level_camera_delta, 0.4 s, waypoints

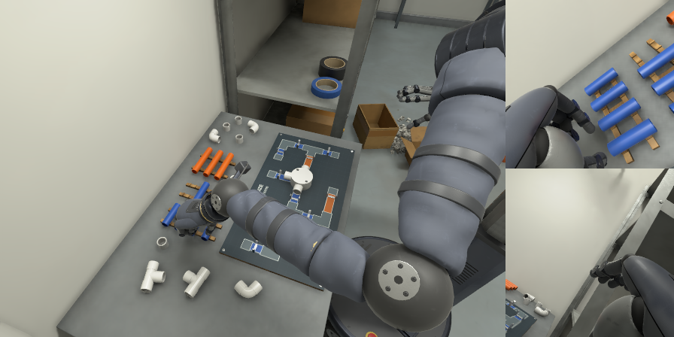R 465 549 736, -86 50 11, -50 -86 6, 96, tips 15 -12 123, 21 106 124, 4 106 125, -13 107 122, -28 104 102. L -138 632 384, 0 100 0, 93 0 -37, 14, tips 15 -27 124, 16 -67 125, 7 -43 75, -10 -40 66, -22 -39 59. Camera 700, -1 73 68, 100 1 0

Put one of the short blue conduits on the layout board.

R500500500500500500500t500500500i500500500m500500500r500500500l500500500 L506536511500500500499t500500500i500500500m500500500r500500501l500500501
